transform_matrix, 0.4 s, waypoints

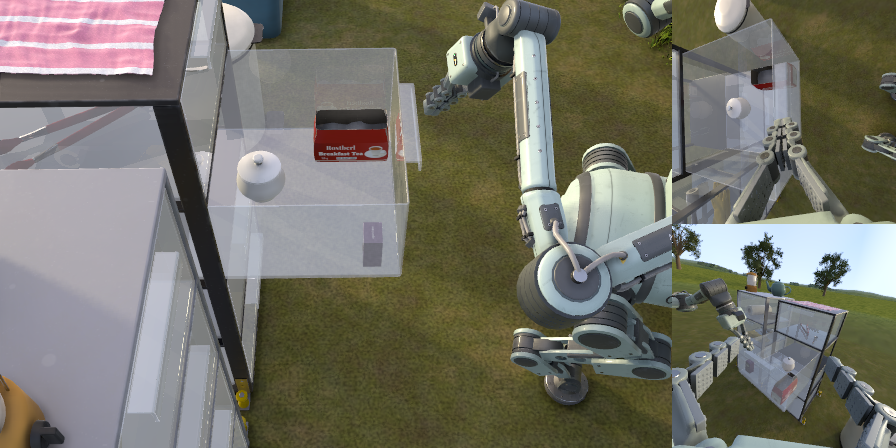R 457 -241 427, 62 78 -7, 78 -63 -6, 116. L 544 70 258, 44 -22 -87, -85 -40 -33, 0. Camera 486 902 1045, 15 -58 -80, -97 -24 -1
right matrix: 0.086 0.777 0.623 0.457 0.019 -0.627 0.779 -0.241 0.996 -0.055 -0.069 0.427; gripper: 0.116
left matrix: 0.282 -0.855 0.436 0.544 -0.889 -0.403 -0.216 0.070 0.360 -0.327 -0.874 0.258; gripper: 0.000

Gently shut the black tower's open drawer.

right matrix: 0.087 0.776 0.624 0.457 0.020 -0.628 0.778 -0.240 0.996 -0.055 -0.070 0.427
left matrix: 0.240 -0.776 0.583 0.532 -0.835 -0.471 -0.284 0.047 0.495 -0.418 -0.761 0.203
